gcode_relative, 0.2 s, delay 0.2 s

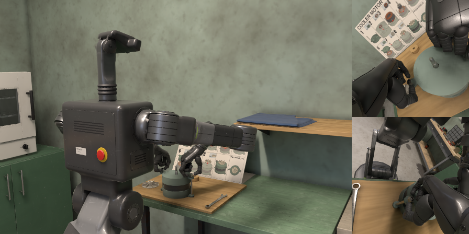R 403 -78 107, 0 1 -100, -81 58 0, 12, tips 17 28 106, 18 66 108, 7 43 74, -10 40 66, -21 39 59. L 404 81 106, 1 0 -100, -100 6 -1, 12, tips 17 -28 107, 18 -66 108, 7 -44 74, -10 -41 66, -22 -39 60. Base. Camera -832 -853 595, 82 56 -15, 56 -83 -2

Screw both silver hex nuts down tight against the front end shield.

T1 G91 G1 X0.0 Y0.8 Z-1.1 A0.0 B0.0 C0.0 S11.9
T2 G91 G1 X0.0 Y0.0 Z0.0 A0.0 B0.0 C0.0 S12.1
